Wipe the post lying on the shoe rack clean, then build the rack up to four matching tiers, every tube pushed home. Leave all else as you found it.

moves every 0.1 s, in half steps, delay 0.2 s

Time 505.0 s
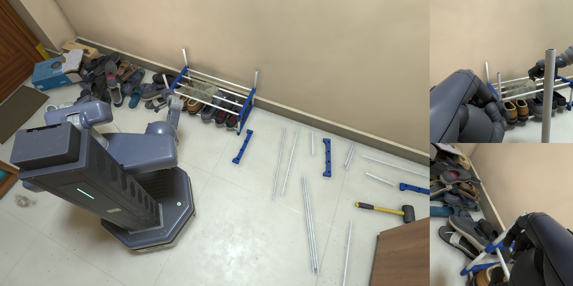C561 R407803489484594530456466583018t517523607i517570608m506543574r490541566l479539560e414803390 L323775459571570499455545423000t521456580i518454624m506456575r490460567l478462560e293793379

L507414452523508527500i500498501
L507414452523508527500
L509418456522508526500
L512426463520508523500
L521448479514508519500
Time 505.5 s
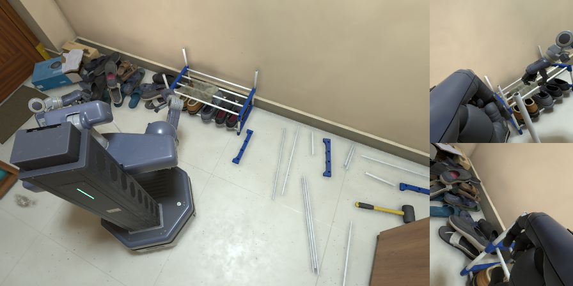C561 R407803489484594530456466583018t517523607i517570608m506543574r490541566l479539560e414803390 L324752447551585512438546436000t521456580i518453624m506456575r490460567l478462560e283785383

L532476499508504511500
L538500517504502505500
L542514529
L538518527
L529512518
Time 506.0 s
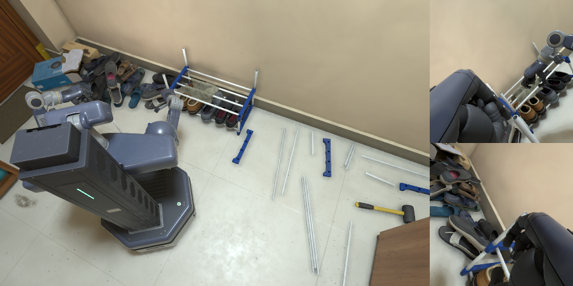C561 R407803489484594530456466583018t517523607i517570608m506543574r490541566l479539560e414803390 L331744446540590519430543444000t521456580i518453624m506456575r490460567l478462560e278777389

L517506510503500500500
Le498500497
hold
L500500500
hold
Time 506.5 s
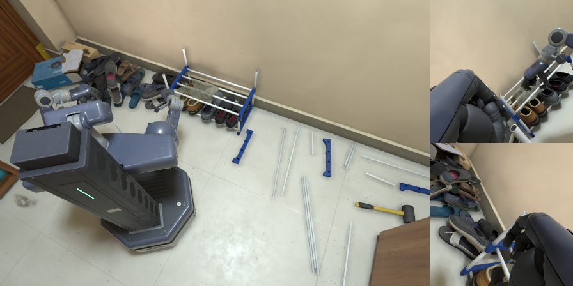C561 R407803489484594530456466583018t517523607i517570608m506543574r490541566l479539560e414803390 L336747450540590519430544444000t521456580i518453624m506456575r490460567l478462560e281778391

L497506500
L492518499
L492524499
L496520498
L499512498
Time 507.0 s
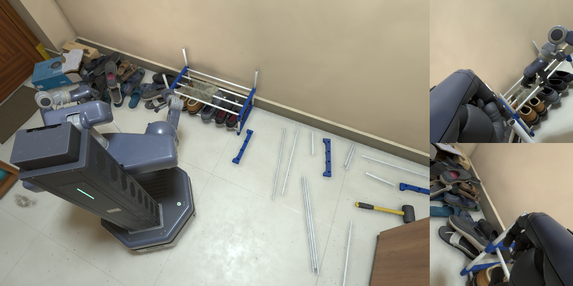C561 R407803489484594530456466583018t517523607i517570608m506543574r490541566l479539560e414803390 L335750450540589520430544444000t521456580i518453624m506456575r490460567l478462560e281780390

L499506498
L499504496i499500500
L498506494
L497504490
L498504487
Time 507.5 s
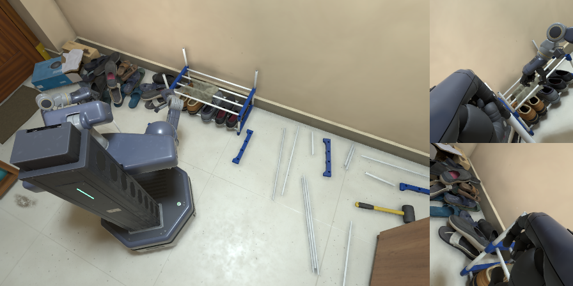C561 R407803489484594530456466583018t517523607i517570608m506543574r490541566l479539560e414803390 L334751449541589520430544444000t521456580i517451625m506456575r490460567l478462560e283782388

L499504488i500503499
L499506488
L499506488i500504499
L500508493
L500512497i501505498
